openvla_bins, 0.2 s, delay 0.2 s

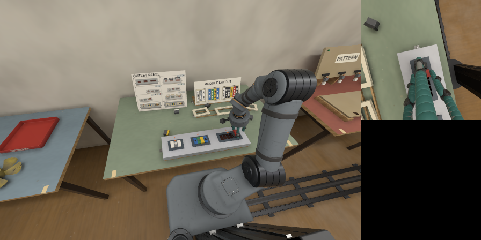R 380 76 790, 34 54 77, 62 49 -61, 52. Base. Camera 761, 0 -63 -78

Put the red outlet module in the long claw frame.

128 128 129 128 131 128 91 128 128 128
